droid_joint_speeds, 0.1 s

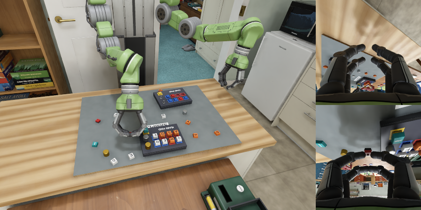R joints -14 18 20 70 140 91 85, 693 -96 63, 55 -8 -83, 14 99 0, 9, tips 19 -13 132, 18 12 132, -18 6 130, -18 -6 130. L joints 34 -14 78 44 143 138 -49, 471 386 96, 13 -20 -97, 84 54 0, 14, tips 19 15 147, 18 -15 146, -18 -15 146, -18 15 147. Torso joints 738. Base. Camera 1118 -107 546, -76 18 -63, 20 98 4

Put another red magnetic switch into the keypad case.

[-0.50, -0.42, 0.23, 0.44, -0.33, 0.40, 0.07, 1.00, 0.000, 0.000, 0.000, 0.000, 0.000, 0.000, 0.000, 0.000, 0.000, 0.000, 0.000, 0.000, -0.01, 0.01, -0.01, -0.01, 0.00, 0.00, 0.01, 0.89, 0.000, 0.000, 0.000, 0.000, 0.000, 0.000, 0.000, 0.000, 0.000, 0.000, 0.000, 0.000, 0.000, 0.000, 0.000, 0.00]
